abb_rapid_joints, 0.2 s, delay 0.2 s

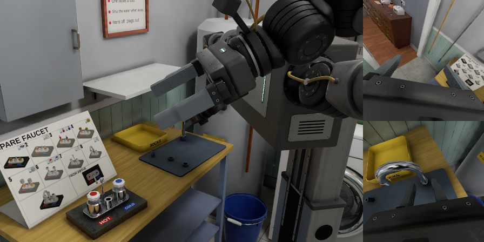R joints -9 88 -93 113 62 -51 -73, 161 -670 108, 42 -58 -70, -81 -59 0, 41. L joints 19 108 21 141 -62 -7 -31, 449 419 607, 87 -7 -48, -6 -100 4, 110. Torso joints 840. Base. Camera 509 860 758, -18 -91 -37, -98 19 2
T_ROB_R: MoveAbsJ [-9.4,87.6,-92.7,113.0,61.9,-51.2,-73.4], vmax, fine, tool0;
T_ROB_R: g_MoveTo 40.6;
T_ROB_L: MoveAbsJ [18.8,107.8,20.9,141.4,-61.7,-6.6,-31.4], vmax, fine, tool0;
T_ROB_L: g_MoveTo 110.0;
Set_torso [839.6];
Set_base [0.0,0.0,0.0];

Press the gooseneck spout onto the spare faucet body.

T_ROB_R: MoveAbsJ [-8.5,87.3,-91.9,111.0,58.1,-50.8,-70.4], vmax, fine, tool0;
T_ROB_R: g_MoveTo 41.1;
T_ROB_L: MoveAbsJ [18.6,107.9,20.9,141.4,-61.6,-6.7,-31.4], vmax, fine, tool0;
Set_base [0.1,-0.1,0.0];
